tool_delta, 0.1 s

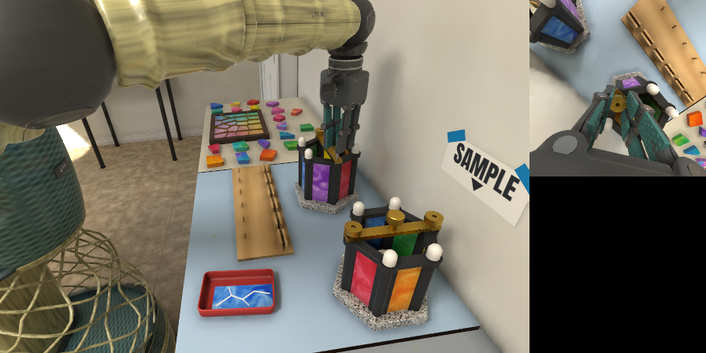R 147 287 592, 0 100 0, -62 0 78, 22. Camera 480, -3 53 85, 100 5 0

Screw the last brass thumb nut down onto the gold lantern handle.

R500500504500500500490
